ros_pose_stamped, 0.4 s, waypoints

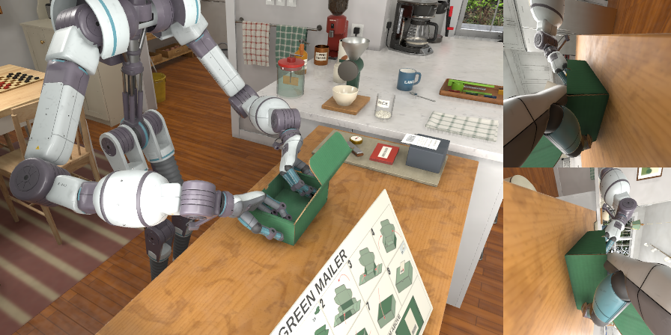R 713 -293 34, 78 11 -61, -6 99 10, 17, tips 17 40 151, 30 76 154, 6 77 154. L 714 -64 33, 79 -9 -60, 6 100 -7, 18, tips 16 -41 152, 30 -79 154, 7 -80 155. Base. Camera 1046 -1024 725, -42 74 -52, 88 48 -2
right_pose: {position: {x: 0.7130, y: -0.2932, z: 0.0336}, orientation: {x: -0.008, y: 0.898, z: 0.057, w: 0.436}}
right_gripper: {position: 0.0166}
right_thumb: {thumb_x: 0.0167, thumb_y: 0.0396, thumb_z: 0.1511}
right_index: {index_x: 0.0303, index_y: 0.0764, index_z: 0.1542}
right_middle: {middle_x: 0.0058, middle_y: 0.0768, middle_z: 0.1541}
left_pose: {position: {x: 0.7144, y: -0.0637, z: 0.0330}, orientation: {x: 0.010, y: 0.895, z: -0.045, w: 0.443}}
left_gripper: {position: 0.0176}
left_thumb: {thumb_x: 0.0157, thumb_y: -0.0413, thumb_z: 0.1515}
left_index: {index_x: 0.0301, index_y: -0.0790, index_z: 0.1535}
left_middle: {middle_x: 0.0065, middle_y: -0.0797, middle_z: 0.1551}
base: {forward: 0.0000, left: 0.0000, turn_left: 0.000}

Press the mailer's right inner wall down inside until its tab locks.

right_pose: {position: {x: 0.7129, y: -0.2935, z: 0.0311}, orientation: {x: -0.010, y: 0.896, z: 0.056, w: 0.440}}
right_gripper: {position: 0.0301}
right_thumb: {thumb_x: 0.0209, thumb_y: 0.0326, thumb_z: 0.1531}
right_index: {index_x: 0.0303, index_y: 0.0833, index_z: 0.1543}
right_middle: {middle_x: 0.0058, middle_y: 0.0837, middle_z: 0.1540}
left_pose: {position: {x: 0.7145, y: -0.0637, z: 0.0314}, orientation: {x: 0.011, y: 0.894, z: -0.045, w: 0.446}}
left_gripper: {position: 0.0313}
left_thumb: {thumb_x: 0.0207, thumb_y: -0.0323, thumb_z: 0.1525}
left_index: {index_x: 0.0301, index_y: -0.0847, index_z: 0.1547}
left_middle: {middle_x: 0.0055, middle_y: -0.0837, middle_z: 0.1541}
base: {forward: 0.0000, left: 0.0001, turn_left: 0.000}
